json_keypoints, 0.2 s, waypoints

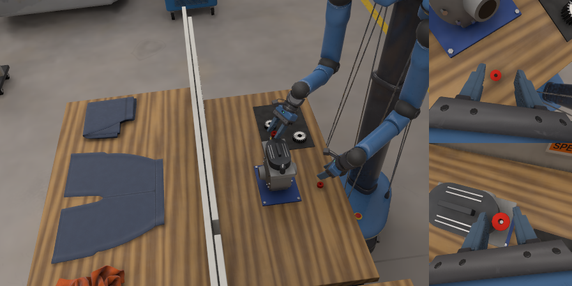R 520 -121 249, 60 -5 -80, -8 -100 0, 42. L 421 105 106, 12 -55 -83, -96 -26 3, 51. Base. Camera 1453 851 1582, -37 -59 -72, -80 59 -7
{"right": {"points": [447.5, -114.9, 344.0, 522.4, -89.9, 248.4, 517.3, -152.2, 248.6]}, "left": {"points": [406.5, 170.9, 205.8, 386.6, 95.9, 107.7, 454.8, 114.3, 105.2]}, "base": [0.0, 0.0, 0.000]}

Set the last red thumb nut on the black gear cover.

{"right": {"points": [447.4, -114.8, 344.3, 522.2, -89.9, 248.5, 517.1, -152.2, 248.8]}, "left": {"points": [394.5, 156.5, 194.5, 388.4, 82.5, 92.7, 455.3, 120.2, 90.3]}, "base": [0.0, 0.1, 0.000]}
